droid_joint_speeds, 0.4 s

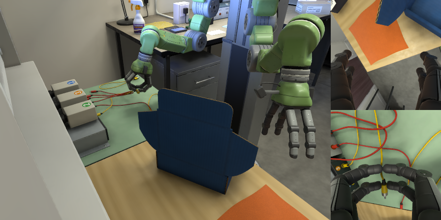R joints -11 -30 43 100 137 115 -15, 443 -150 87, 34 -3 -94, -92 22 -34, 0, tips 19 -12 129, 18 3 130, -18 8 131, -18 -16 131. L joints 50 -27 72 82 128 138 137, 350 519 220, 22 26 -94, -48 -81 -34, 126, tips 18 74 147, 18 -74 147, -18 -74 147, -18 74 147. Torso joints 714. Base. Camera 838 744 619, -44 -71 -55, -84 54 -2

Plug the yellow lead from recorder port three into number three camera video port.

[-0.32, 0.52, -0.03, -0.45, -0.88, 0.51, 1.48, 1.00, 0.000, 0.043, -0.032, 0.000, -0.059, -0.054, 0.000, -0.058, -0.052, 0.000, 0.062, -0.048, 0.00, 0.00, 0.00, 0.00, 0.00, 0.00, 0.00, 0.00, 0.000, 0.000, 0.000, 0.000, 0.000, 0.000, 0.000, 0.000, 0.000, 0.000, 0.000, 0.000, 0.000, 0.000, 0.000, 0.000]
